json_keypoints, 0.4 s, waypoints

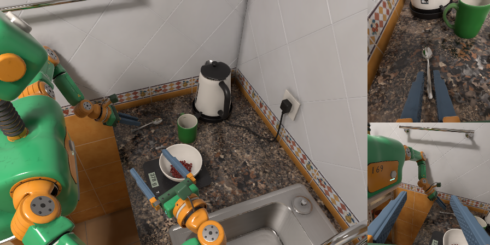R 317 -103 325, -30 95 -7, 95 30 3, 80. L 335 307 52, 76 9 -65, 11 -99 0, 16. Camera 268 -499 895, 22 64 -74, 94 -33 -1
{"right": {"points": [352.3, -217.4, 332.9, 268.9, -118.2, 323.1, 364.2, -88.2, 326.0]}, "left": {"points": [244.2, 296.2, 130.1, 337.2, 288.5, 52.5, 333.1, 324.6, 52.5]}}

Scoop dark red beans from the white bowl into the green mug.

{"right": {"points": [352.1, -217.6, 332.9, 268.7, -118.4, 323.0, 364.0, -88.4, 326.1]}, "left": {"points": [263.0, 284.1, 93.3, 354.3, 290.7, 13.6, 349.3, 326.3, 19.1]}}
